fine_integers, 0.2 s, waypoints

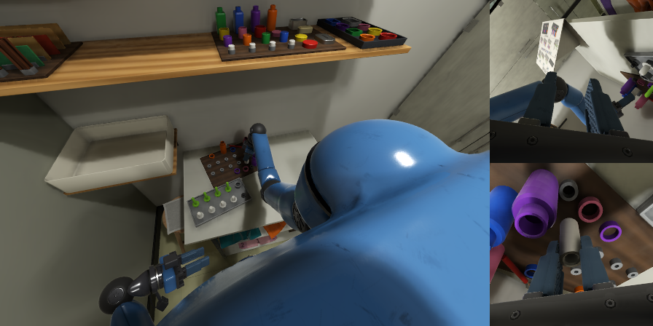R 571 -438 892, 20 15 -97, -61 79 0, 24. L 242 10 1021, -18 -91 -36, 87 3 -50, 36. Base. Head -38 52. Camera 89 -47 1638, 48 -38 -79, -62 -78 0
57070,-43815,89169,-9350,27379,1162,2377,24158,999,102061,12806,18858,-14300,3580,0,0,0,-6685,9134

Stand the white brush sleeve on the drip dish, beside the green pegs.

54737,-40295,89937,-7526,27942,1033,1400,24125,1038,102073,12804,18851,-14297,3580,0,-2,-1,-6681,9134
